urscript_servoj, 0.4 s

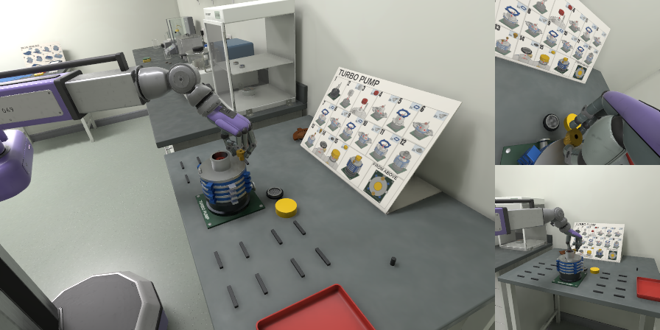R joints 32 92 136 -13 -57 20, 657 -398 156, -1 0 -100, 66 -75 -1, 22, tips 15 29 122, 24 67 123, 7 65 123, -8 32 78, -18 32 70. Torso joints 689. Base. Camera 359 -954 516, 41 73 -54, 83 -55 -11
servoj([0.5525, 1.6023, 0.136, -0.2207, -0.9978, 0.3576])
rq_move(195)
set_thumb([0.015, 0.029, 0.122])
set_index([0.024, 0.067, 0.123])
set_middle([0.007, 0.065, 0.123])
set_ring([-0.008, 0.032, 0.078])
set_little([-0.018, 0.032, 0.070])
set_torso([0.689])
set_base([0.000, 0.000, 0.0000])

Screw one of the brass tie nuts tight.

servoj([0.4866, 1.5993, 0.153, -0.4847, -1.1558, 0.8846])
rq_move(252)
set_thumb([0.020, 0.064, 0.104])
set_index([0.021, 0.047, 0.117])
set_middle([0.005, 0.047, 0.114])
set_ring([-0.008, 0.031, 0.074])
set_little([-0.016, 0.031, 0.066])
